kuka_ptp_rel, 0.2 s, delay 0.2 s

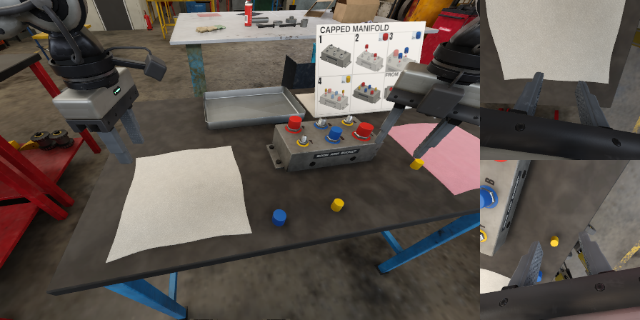R joints 104 66 -84 113 -77 105 -91, 381 -289 167, 0 0 -100, -64 -77 0, 50. L joints 117 52 -101 115 -71 93 -28, 381 202 158, 0 0 -100, -100 0 0, 44. Torso joints 387. Base. Head 0 45. Camera 121 1 382, 71 0 -71, 0 -100 0

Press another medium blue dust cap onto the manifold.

R: PTP_REL {A1 -0.02, A2 0.04, A3 0.00, A4 -0.19, A5 -0.02, A6 0.03, A7 -0.23}
L: PTP_REL {A1 -0.05, A2 -0.22, A3 -0.01, A4 -0.14, A5 0.00, A6 -0.03, A7 0.06}
SET_base({forward -5.8, left 0.2, turn_left 3.24})
